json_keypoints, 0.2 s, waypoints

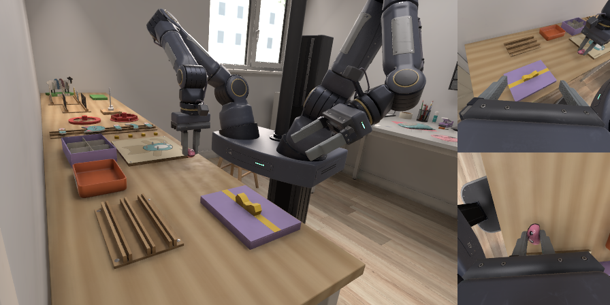R 362 -79 840, 0 0 -100, 98 -20 0, 25. L 349 293 956, 58 -58 -57, -70 -71 0, 110. Base. Camera 869 554 1115, -70 -64 -32, -69 72 7
{"right": {"points": [361.5, -79.4, 960.0, 339.9, -74.9, 839.9, 384.3, -83.8, 840.1]}, "left": {"points": [278.6, 362.7, 1024.1, 302.8, 247.3, 955.5, 394.3, 339.6, 955.5]}, "base": [0.0, 0.0, 0.000]}

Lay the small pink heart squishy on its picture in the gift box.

{"right": {"points": [375.0, -91.9, 1003.1, 352.6, -87.0, 883.1, 396.8, -95.9, 883.0]}, "left": {"points": [278.9, 361.9, 1024.2, 302.7, 246.5, 955.3, 394.5, 338.6, 955.5]}, "base": [0.7, 0.4, 0.000]}
